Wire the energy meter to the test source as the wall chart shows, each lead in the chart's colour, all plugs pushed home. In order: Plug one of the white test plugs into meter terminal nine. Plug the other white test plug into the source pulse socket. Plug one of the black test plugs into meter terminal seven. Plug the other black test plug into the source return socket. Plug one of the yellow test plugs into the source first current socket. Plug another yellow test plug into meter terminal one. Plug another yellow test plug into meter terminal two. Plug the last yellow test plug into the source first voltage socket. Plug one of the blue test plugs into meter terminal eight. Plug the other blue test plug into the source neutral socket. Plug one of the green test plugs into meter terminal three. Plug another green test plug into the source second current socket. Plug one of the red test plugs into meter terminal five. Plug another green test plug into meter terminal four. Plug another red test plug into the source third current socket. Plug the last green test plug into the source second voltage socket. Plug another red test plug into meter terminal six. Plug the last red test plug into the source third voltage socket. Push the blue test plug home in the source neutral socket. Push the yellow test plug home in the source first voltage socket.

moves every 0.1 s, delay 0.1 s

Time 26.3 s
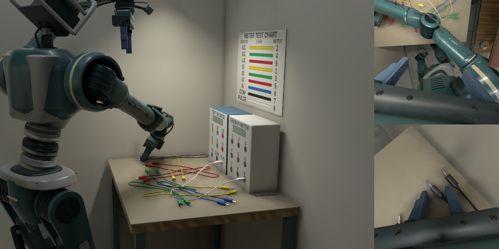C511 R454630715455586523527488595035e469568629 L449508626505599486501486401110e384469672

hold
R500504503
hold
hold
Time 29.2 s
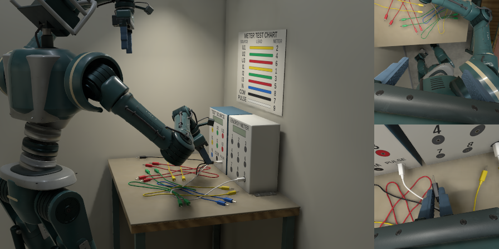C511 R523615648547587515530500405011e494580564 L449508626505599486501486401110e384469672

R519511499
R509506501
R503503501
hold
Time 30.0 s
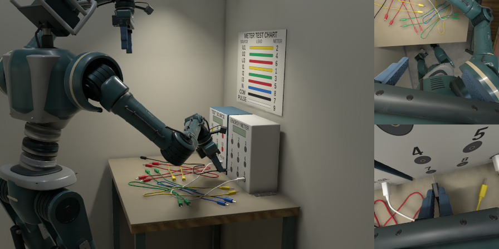C511 R535622645548587513526500403011e494580564 L449508626505599486501486401110e384469672

hold
hold
hold
R500499502
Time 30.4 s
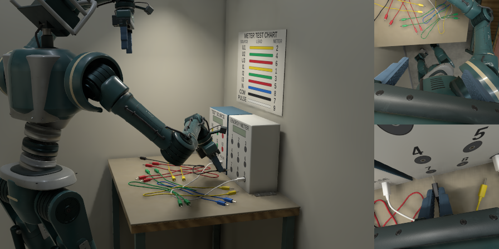C511 R535622645548587513526500403011e494580564 L449508626505599486501486401110e384469672

R501498503
R504499503e503497503
R507500502e503496503
R509500502
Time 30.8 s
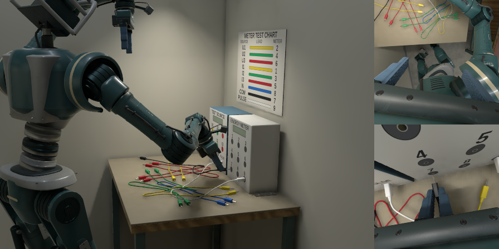C511 R536621646548587513526500403011e495579565 L449508626505599486501486401110e384470672

R510500503
R513500504501500499500
R515499504
R514499504
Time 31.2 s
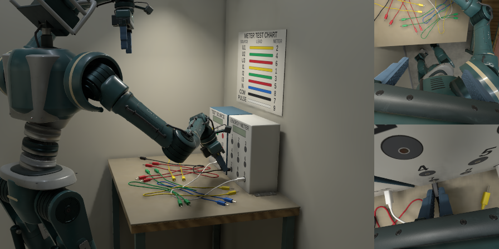C511 R540621647547587513526500403011e495579566 L449508626505599486501486401110e384469672

R515499504
R514500504
R511500503
R503500501
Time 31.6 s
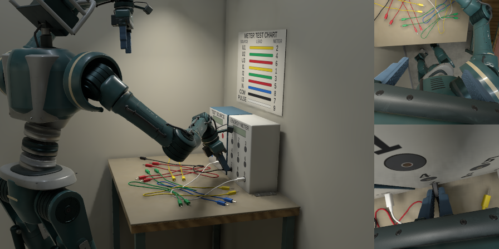C511 R541621647546588512526500403011e496578568 L448508626505599486501486401110e384469672

R497500499
R496499499
hold
hold
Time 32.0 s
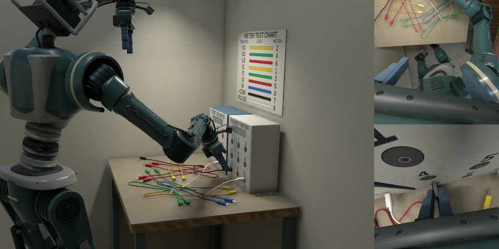C511 R541621647548586514526501403011e496579566 L449508626505599486501486401110e384469672

hold
R496499500499500500515
hold
hold
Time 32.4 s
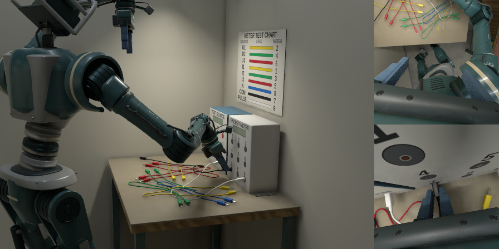C511 R540621647548587513526500403018e495579567 L449508626505599486501486401110e384469672

R500500499
R500500499
R495495500
R487489501
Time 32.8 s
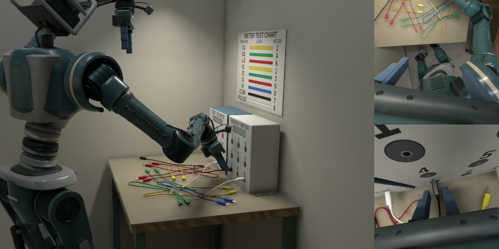C511 R540621647548587513526500403026e495579566 L449508626505599486501486401110e384469672

R474482507500499500500
R461478516500496500500
R449479529500484501500e500501514
R443483538500471501500
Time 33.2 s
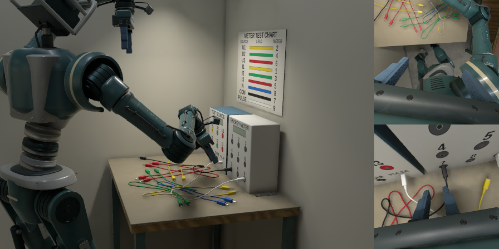C511 R529614650548586514528500404026e495579568 L449508626505599486501486401110e384469672

R442488544500459501500
R442492548500451501500
R446495548500449500500
R448497548500448500500
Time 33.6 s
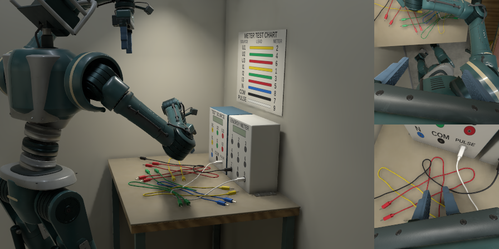C511 R502608671529587540581500441026e495579575 L449508626505599486501486401110e384469672

R450500548499447501500
R453503547499447501500
R453505548500447500500
R454507548501448500500
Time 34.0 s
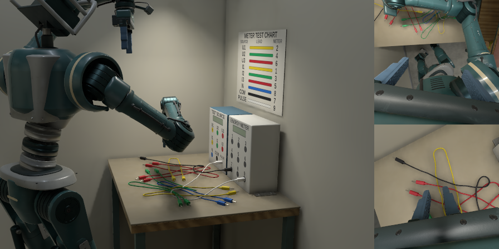C511 R481609691492588547599500516026e495576589 L449508626505599486501486401110e384469672

R459509544500454500500
R463511541500460500500
R466514536500468500500
R471518531501477500500
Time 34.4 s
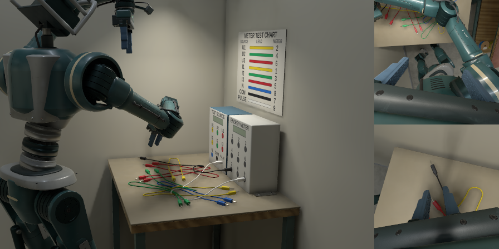C511 R463613710465588532568501573026e485570614 L449508626505599486501486401110e384469672

R480518523501487499500
R489516512500495499500
R497511504
R500506501
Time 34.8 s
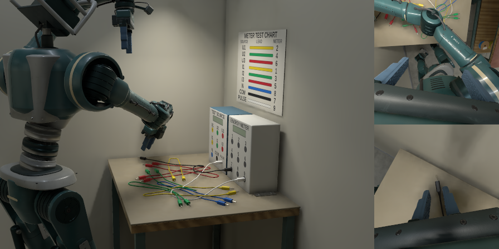C511 R455619718460588525555501584026e472565629 L449508626505599486501486401110e384469672

hold
hold
hold
R499506501
R498512502500501500500
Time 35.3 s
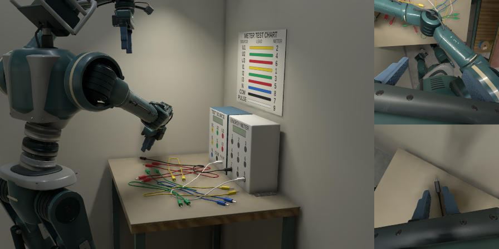C511 R455620718461588526555500584026e471565629 L449508626505599486501486401110e384469672

R496518502500502500500
R496519503500502500500
R496517502500502500500
R497513502
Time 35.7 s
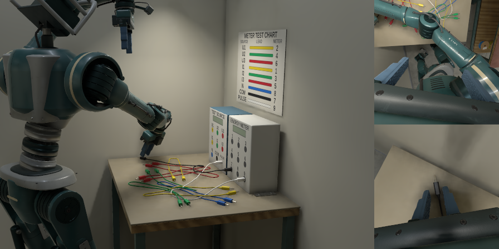C511 R454627719461588526557501582026e468567630 L449508626505599486501486401110e384469672

R498509501500501500500
R499504501
hold
R500502500
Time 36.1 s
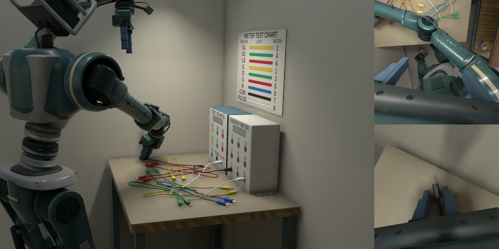C511 R453631719461588527558500582026e465567631 L449508626505599486501486401110e384469672

R500502500500500500474
hold
hold
hold
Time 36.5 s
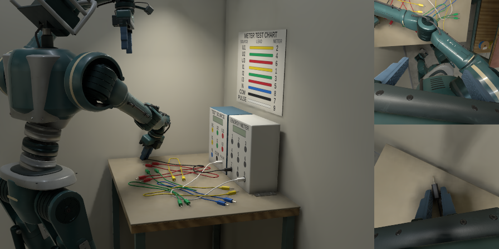C511 R453631720462588527558500582018e465567631 L449508626505599486501486401110e384469672

hold
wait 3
R500495499
R502485498
R509468493500501500500
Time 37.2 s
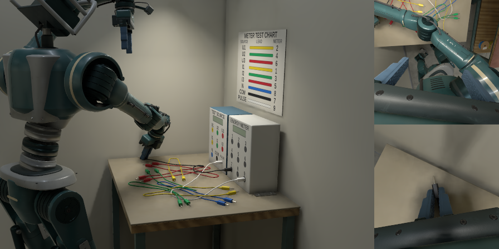C511 R453630720462588527558500582011e466567631 L449508626505599486501486401110e384469672

R516457487500505500500
R525461481500517501500e541503467
R530470478500529501500
R533478475500538501500
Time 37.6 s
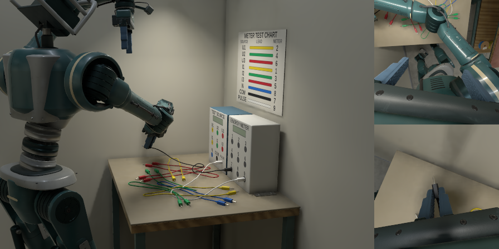C511 R460615715465588532567500574011e479568622 L449508626505599486501486401110e384469672

R535484475499546501500
R535490476499551501500
R536494477500554500500
R536498478500554500500
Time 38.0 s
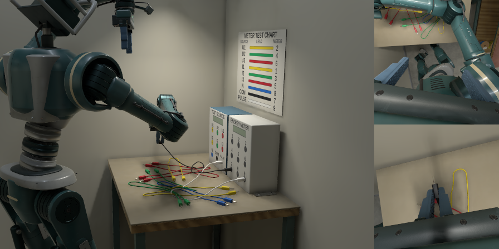C511 R475608704491588546598500518011e490572605 L449508626505599486501486401110e384469672

R538501479500554501500
R540505479500554501500
R543508478499554500500
R548512479499550500500
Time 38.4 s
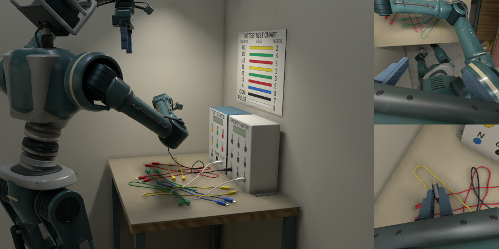C511 R491608695527588539581501442011e489577601 L449508626505599486501486401110e384469672

R555519480500545500500
R555523483500533500500e500497504
R546523490500516500500e504495501
R535519497
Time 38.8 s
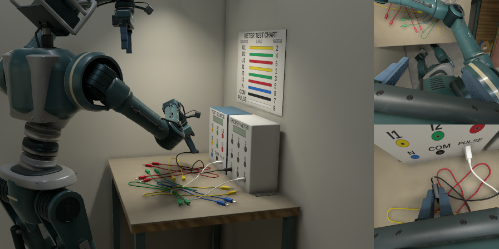C511 R513615686545588514530500405011e487577603 L449508626505599486501486401110e384469672

R522514501
R512507502
R504503501
hold
